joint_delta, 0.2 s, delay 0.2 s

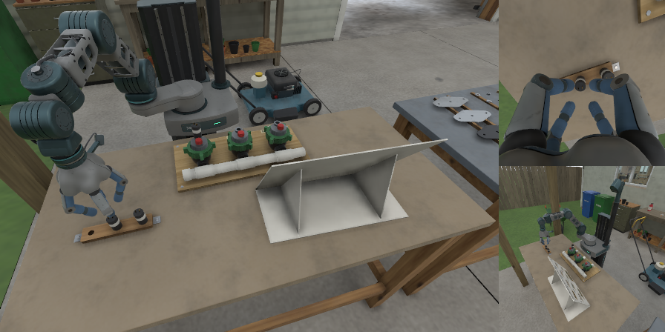R joints 76 -63 34 74 -1 72 -37, 547 -265 115, 0 1 -100, 91 42 0, 43, tips 0 -31 157, 31 0 157, 0 32 157, -31 0 157. Torso joints 582. Base. Camera 1021 -12 647, -67 19 -72, 28 96 -1

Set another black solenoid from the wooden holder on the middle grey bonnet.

R500501520500509476430501i500500500m500500500r500500500 B500500500
